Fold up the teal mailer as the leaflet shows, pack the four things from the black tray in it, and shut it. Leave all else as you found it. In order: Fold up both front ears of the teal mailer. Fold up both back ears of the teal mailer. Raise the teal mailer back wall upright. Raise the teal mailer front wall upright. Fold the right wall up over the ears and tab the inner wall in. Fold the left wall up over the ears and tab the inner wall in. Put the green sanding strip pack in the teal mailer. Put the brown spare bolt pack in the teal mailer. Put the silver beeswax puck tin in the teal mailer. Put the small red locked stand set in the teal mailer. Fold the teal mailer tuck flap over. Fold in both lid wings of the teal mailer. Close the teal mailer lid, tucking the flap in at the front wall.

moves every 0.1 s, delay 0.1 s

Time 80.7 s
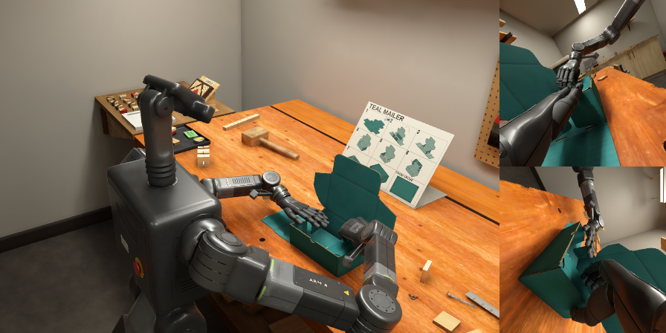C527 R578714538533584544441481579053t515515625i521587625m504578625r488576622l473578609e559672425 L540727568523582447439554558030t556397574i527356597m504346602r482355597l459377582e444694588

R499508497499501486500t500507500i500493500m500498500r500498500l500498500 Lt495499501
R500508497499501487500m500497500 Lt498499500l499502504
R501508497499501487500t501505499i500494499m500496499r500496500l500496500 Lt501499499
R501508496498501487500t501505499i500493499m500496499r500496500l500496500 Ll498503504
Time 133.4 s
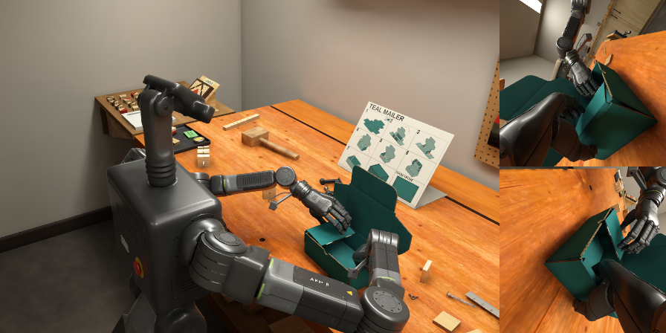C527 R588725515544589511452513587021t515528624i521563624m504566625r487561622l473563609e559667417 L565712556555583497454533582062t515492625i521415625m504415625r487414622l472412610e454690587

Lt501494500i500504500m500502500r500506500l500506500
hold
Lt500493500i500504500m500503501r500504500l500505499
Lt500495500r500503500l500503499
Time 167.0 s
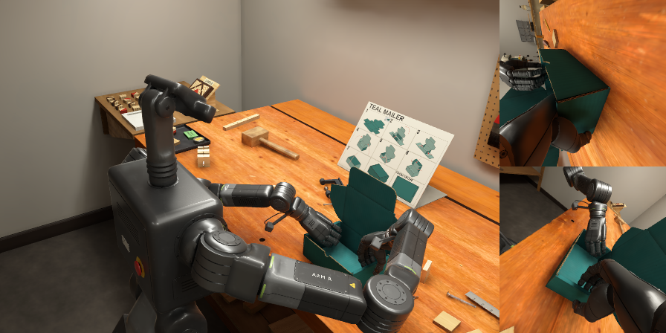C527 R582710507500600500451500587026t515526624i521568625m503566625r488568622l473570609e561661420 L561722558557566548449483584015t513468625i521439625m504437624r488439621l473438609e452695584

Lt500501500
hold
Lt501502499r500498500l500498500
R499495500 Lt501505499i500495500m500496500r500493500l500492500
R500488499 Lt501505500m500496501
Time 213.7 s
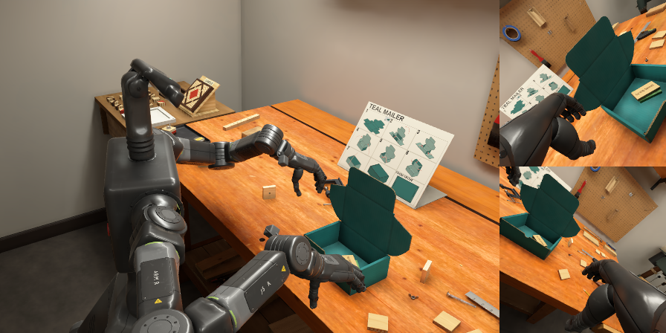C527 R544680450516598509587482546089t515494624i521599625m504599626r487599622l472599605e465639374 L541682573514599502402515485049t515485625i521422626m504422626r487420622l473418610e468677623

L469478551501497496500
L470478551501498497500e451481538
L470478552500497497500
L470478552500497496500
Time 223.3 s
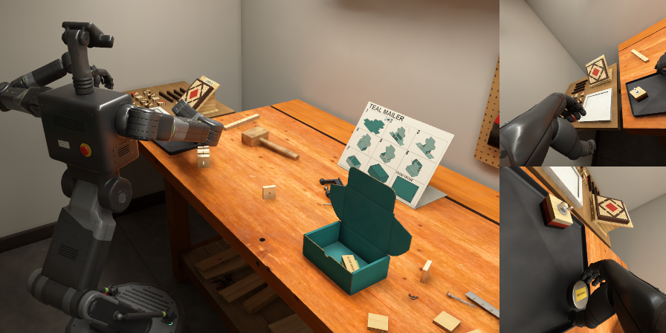C527 R436724759535593501497500600062t515508625i521585625m504585625r488587622l472588610e459675665 L334665761512597523456526414049t515485625i521422626m504422626r487420622l473418610e247654707

hold
Ri501501500
R501501499
Rm500502500e501497501
Ri501502500
hold
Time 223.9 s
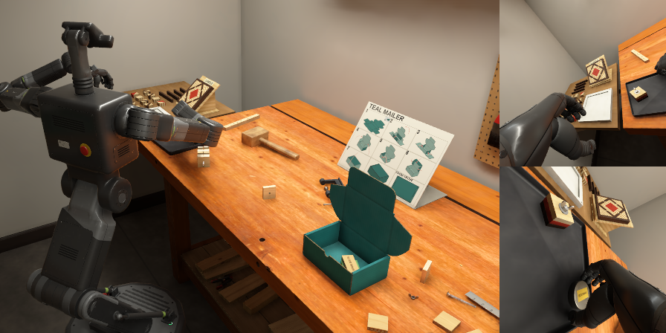C527 R436725759535593502498499600062t515508625i520585625m504585625r488587622l472588610e459675665 L334665761512597523456526414049t515485625i521422626m504422626r487420622l473418610e247654707

Rm500502500
Rt500505500i501495500m500495500r500495500l500498500
Ri501494500
Rr500495500l500498499
Rt500504500i500495500m500495500r500501500l500497499
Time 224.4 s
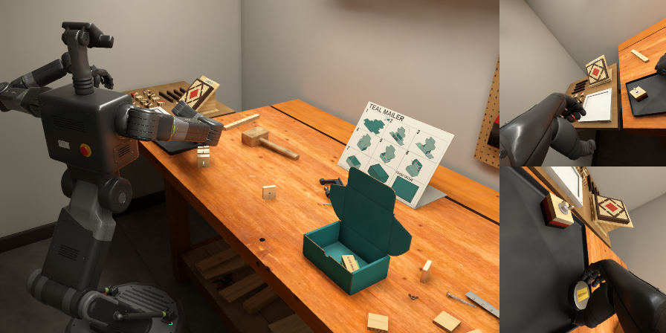C527 R436725759535593502497499600057t515511625i521584625m504582625r487583622l473586610e459675665 L334665761512597523456526414049t515485625i521422626m504422626r487420622l473418610e247654707

Rt500504500i500495500m500495500l500496500
Rt500504500i500495500m500495500l500495500
Rt500499500i500495500m500501500l500494500
Ri500495500m500501500
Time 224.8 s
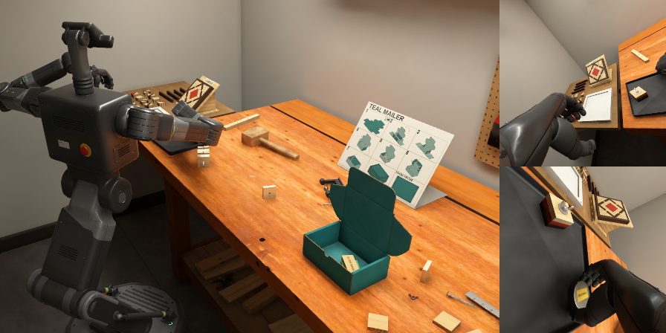C527 R436725759535593502497499600050t515514625i520580625m504578626r487584622l473581609e459675665 L334665761512597523456526414049t515485625i521422626m504422626r487420622l473418610e247654707

Rl500495500
Ri501495500l500495500
Rl500495500
Ri501495500l500495500
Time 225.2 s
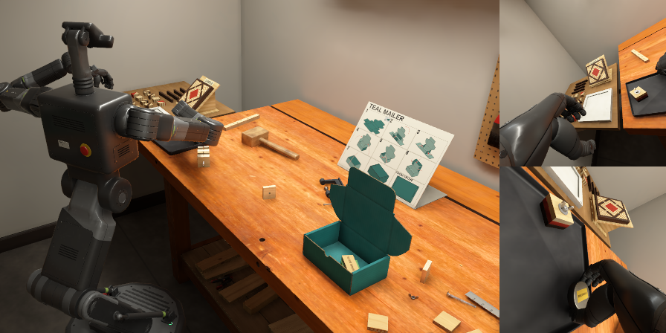C527 R436725759535593502497499600051t515512625i520578625m504579625r487584622l472574609e459675665 L334665761512597523456526414049t515485625i521422626m504422626r487420622l473418610e247654707

Rt500504500i500499500m500499500l500502500
Rt500510499i500497500m500497499r500499500l500503500
Rt501514498i500494499m500496499r500498500
Ri500493499
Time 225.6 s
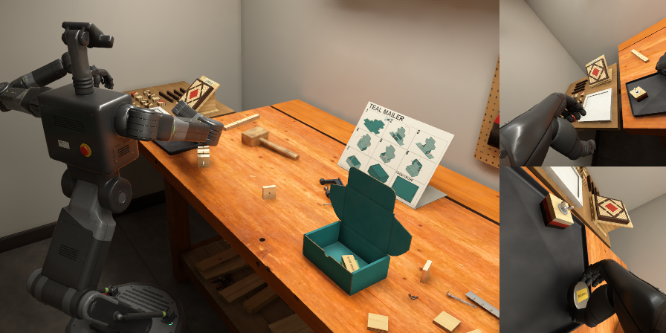C527 R436725759535593502497499600049t515514625i521577625m504578625r487584622l472574609e459675665 L334665761512597523456526414049t515485625i521422626m504422626r487420622l473418610e247654707

Rt501513498i500491499m500495499l500499500
Rr500498500l500498500
Ri500492499
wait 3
R501490497 L518510504499500502500t500505500i500494500m500494500r500495500l500495500
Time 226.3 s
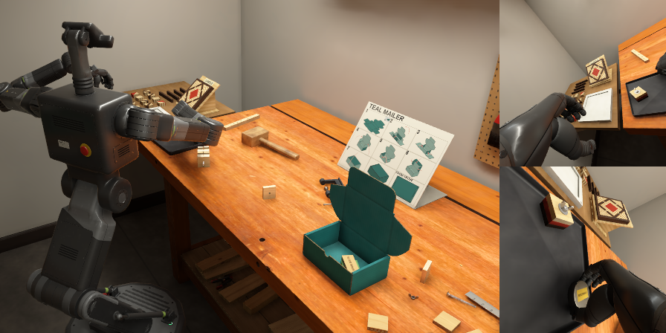C527 R436725759535594502497499600047t515516624i521578625m504577625r487583622l472573609e459675665 L334665761512597523456526414049t515485625i521422626m504422626r487420622l473418610e247654707

R501478497 L536522509498501505500t500511500i500489500m500489500r500489500l500493500
R502463498i500491499r500498500 L550530512497502507500t500516500i500484500m500484500r500485500l500490498
R504458495500500501500 L551530512497501508500l500492498
R508459482501501502500 L550530510497501508500l500493497
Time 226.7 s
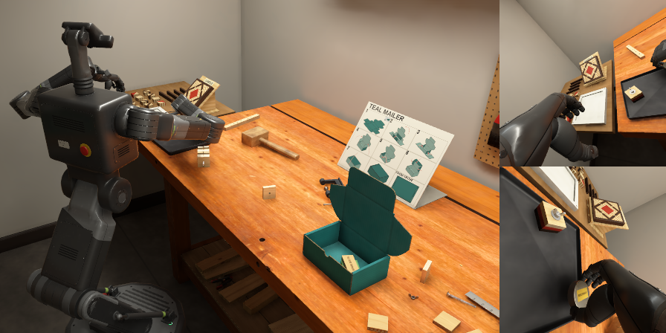C527 R437714759535594501497499600047t515516624i521577625m504577625r487581622l472573609e461670665 L348675766506598518453519414079t515500625i521406626m504406626r487406622l472408608e266669721

R513465468502502504500t500512498r500498499e527488477 L549530510497501507500
R519473455503503505500e534493463 L548529510498501507500
R523478448503503506500e536496454 L548529510498501507500
R525481443503504506500r500499500e535498448 L548530511498501507500
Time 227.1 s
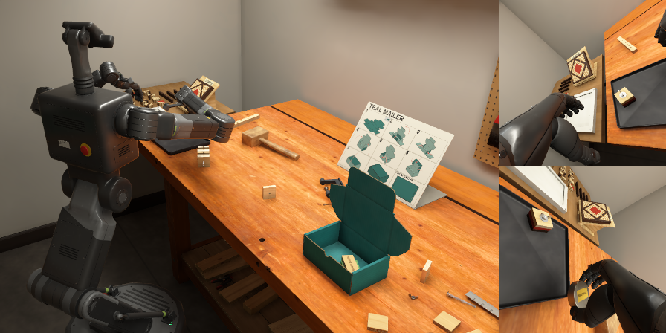C527 R444703744530595504501496600047t515515624i521577625m504577625r487579621l472573609e474667653 L366687771496599514450510414083t515502625i521405626m504405626r487405622l473407608e287676729

R525482444504504506500e531496445 L547530512497501506500
R524481444504504507500 L547530512497501506500
R524481444504504507500 L547531511498501506500
R524482443503504507500 L545531511499501504500
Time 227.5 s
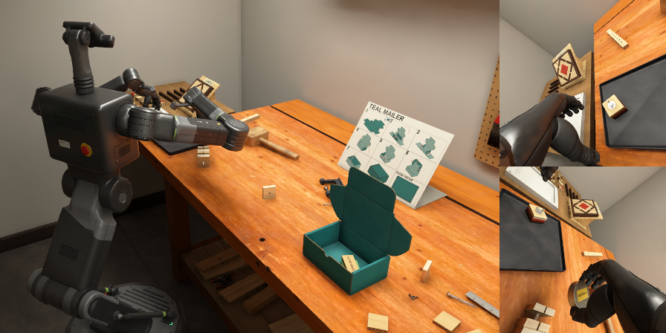C527 R452697727523597507505491599047t515515624i521577625m504577625r487578621l472573609e483666637 L382697776489599510449503414083t515502625i521405626m504405626r487405622l473407608e301678731

R524481443503504507500 L542531510499501503500
R524481443503504507500 L532524509
R524481444503504506500 L521517506
R523481444504504506500 L509509503
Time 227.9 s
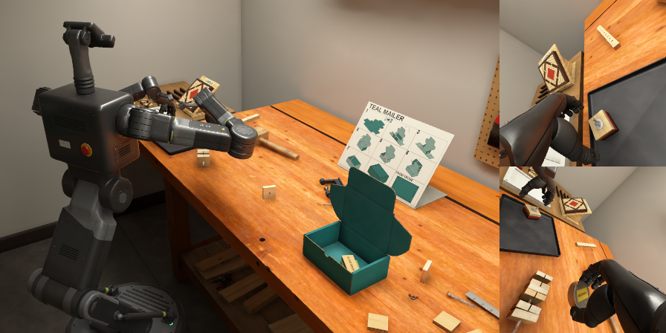C527 R462690706515598511512488599047t515515624i521577625m504577625r487578621l472573609e490661612 L397708780484598508448499415083t515502625i521405626m504405626r487405622l473407608e317679731

R522480445504504506500
R522480445504504507500 L499500500
R522481448503503506500
R518485458502503505500
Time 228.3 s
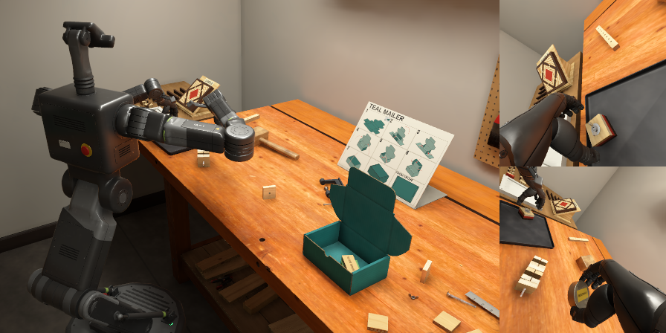C527 R473683683506599516518483597047t515515624i521577625m504577625r487578621l472573609e487644576 L398710781485598509448499415083t515502625i521405626m504405626r487405622l473407608e320680730

R513489471502502504500
R506494485
hold
hold
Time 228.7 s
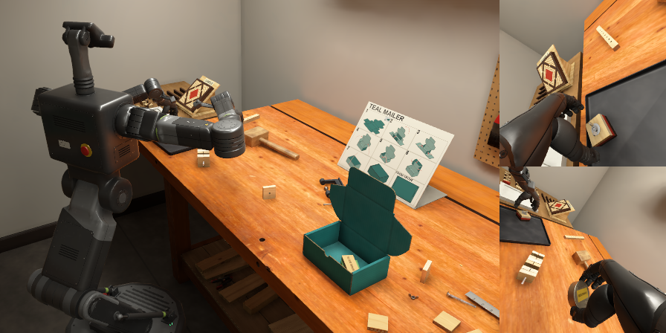C527 R477680675503598518521482596047t515515624i521577625m504577625r487578621l472573609e482637566 L398710781485598509448499415083t515502625i521405626m504405626r487405622l473407608e320680730

R499499500
hold
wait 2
R497499501 L498498499
hold
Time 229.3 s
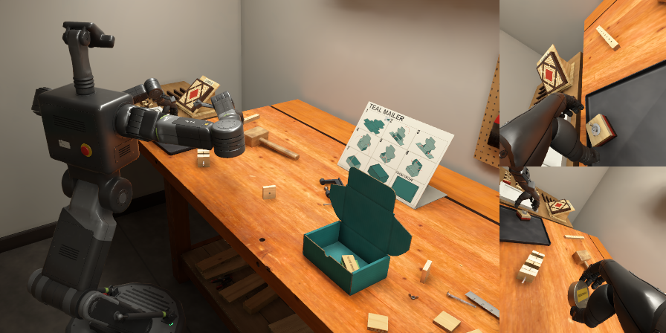C527 R477680675503598517521483596047t515515624i521577625m504577625r487578621l472573609e481637565 L398710781485598509448499415083t515502625i521405626m504405626r487405622l473407608e320680730

hold
hold
L499510499500502500500t500499500i500501500m500502500r500503500l499504501
Rt502512499i499491499r500499500 L499522498500503500500t500497500i500504500m500505500r500505500l499506501
